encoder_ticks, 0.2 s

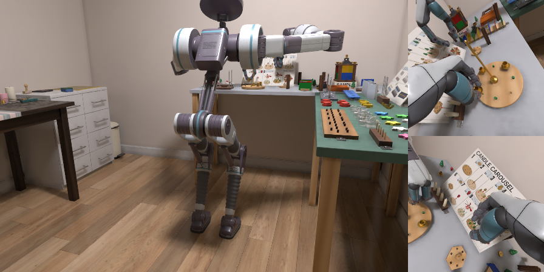R joints 132 60 -85 100 87 -63 12, 813 -269 966, 0 0 -100, 86 50 0, 25, tips 21 35 153, 34 81 154, 9 81 154. L joints 110 31 -65 104 80 -74 -1, 720 -54 880, -1 4 -100, -35 93 4, 7, tips 21 -45 153, 34 -74 154, 9 -70 154. Torso joints 276. Base. Camera -1533 -490 1032, 91 33 -26, 33 -94 -2
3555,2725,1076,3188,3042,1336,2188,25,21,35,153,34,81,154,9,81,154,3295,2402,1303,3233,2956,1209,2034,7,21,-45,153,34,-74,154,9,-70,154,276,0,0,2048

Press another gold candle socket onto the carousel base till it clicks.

3555,2725,1076,3189,3042,1336,2188,26,21,35,154,34,80,154,9,82,154,3290,2403,1304,3231,2960,1213,2027,0,23,-58,149,32,-64,151,8,-66,152,276,0,0,2048
